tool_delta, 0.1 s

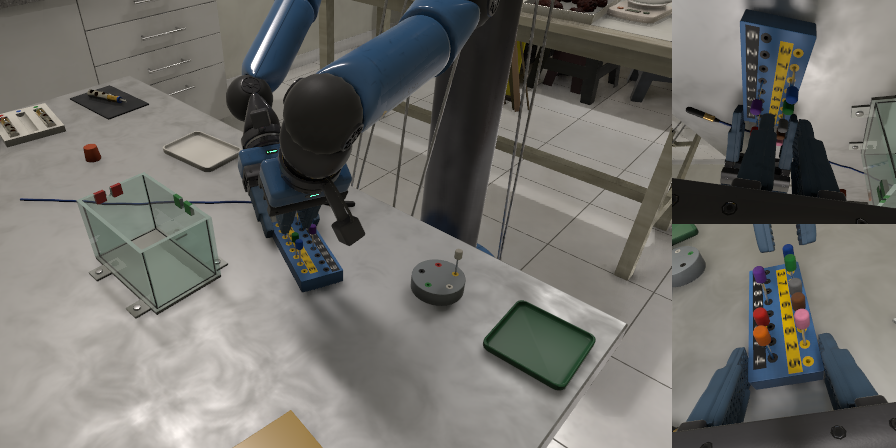R -68 479 661, 32 53 -78, -92 0 -38, 60. L -55 418 584, -19 87 46, -92 0 -38, 19. Camera 1321, 0 59 81, 100 0 0

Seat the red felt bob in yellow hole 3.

R500500499500500500490 L476489502500505500500
